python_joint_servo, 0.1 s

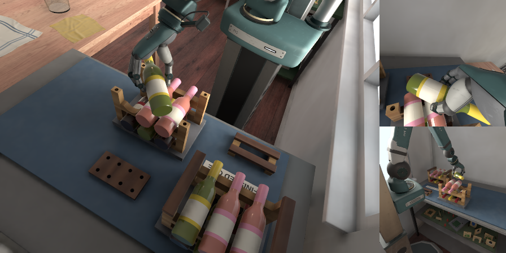R joints 10 14 133 -3 32, 521 -51 1044, 11 30 -95, 82 -57 -8, 45, tips 14 16 124, 24 76 125, 6 76 125. Torso joints 718. Base. Camera 815 226 1427, -53 -27 -81, -61 78 13
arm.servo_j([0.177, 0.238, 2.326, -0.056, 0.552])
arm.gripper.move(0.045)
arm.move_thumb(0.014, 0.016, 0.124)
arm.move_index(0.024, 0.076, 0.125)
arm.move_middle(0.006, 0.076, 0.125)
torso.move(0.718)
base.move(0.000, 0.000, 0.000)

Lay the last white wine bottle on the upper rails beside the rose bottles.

arm.servo_j([0.277, 0.255, 2.304, 0.009, 0.741])
arm.gripper.move(0.031)
arm.move_thumb(0.017, 0.046, 0.117)
arm.move_index(0.023, 0.061, 0.122)
arm.move_middle(0.006, 0.062, 0.121)
